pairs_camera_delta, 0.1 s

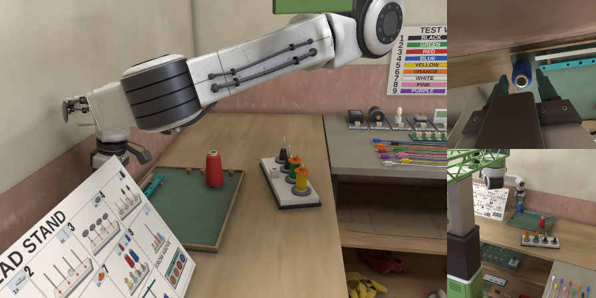R -275 114 903, -14 90 40, 17 -38 91, 60. Base. Camera 548, -4 -92 -38

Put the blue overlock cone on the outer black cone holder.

position x=+1 y=+15 z=+7 rotation rx=+0.0 ry=+0.0 rz=+0.1 | base forward=+0 left=+0 turn_left=+0.0
